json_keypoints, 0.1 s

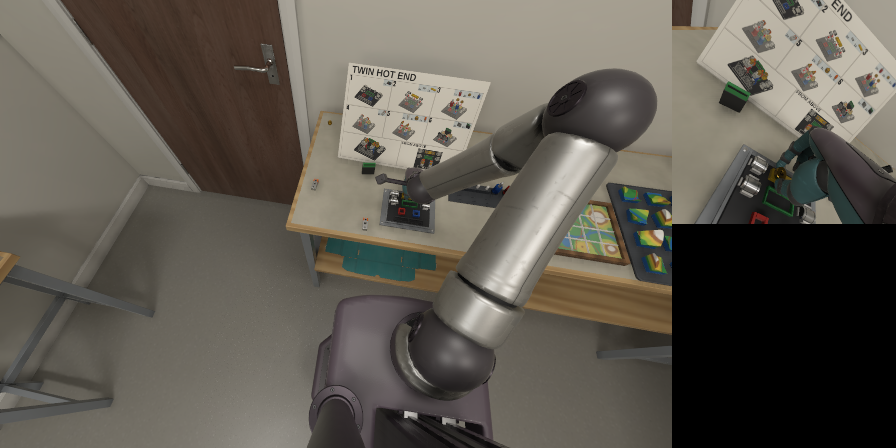R 544 11 41, 5 -1 -100, 99 -11 5, 3, tips 10 33 125, 18 59 127, 7 44 74, -9 41 66, -21 40 60. Base. Camera 6 163 791, 46 7 -88, 14 -99 0
{"arm": {"points": [537.7, 12.7, 161.1, 532.5, 12.4, 40.6, 555.6, 9.9, 41.9], "thumb": [9.9, 33.2, 124.8], "index": [18.4, 59.1, 126.6], "middle": [6.7, 43.8, 73.6], "ring": [-9.4, 40.8, 66.4], "little": [-20.7, 39.6, 59.6]}, "base": [0.0, 0.0, 0.000]}

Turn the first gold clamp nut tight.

{"arm": {"points": [537.5, 12.4, 161.2, 533.8, 12.0, 40.9, 553.7, 9.8, 41.9], "thumb": [16.5, 39.4, 123.0], "index": [16.9, 52.7, 124.5], "middle": [6.7, 43.8, 72.9], "ring": [-9.4, 40.8, 65.7], "little": [-20.5, 39.6, 59.7]}, "base": [0.1, -0.2, 0.000]}
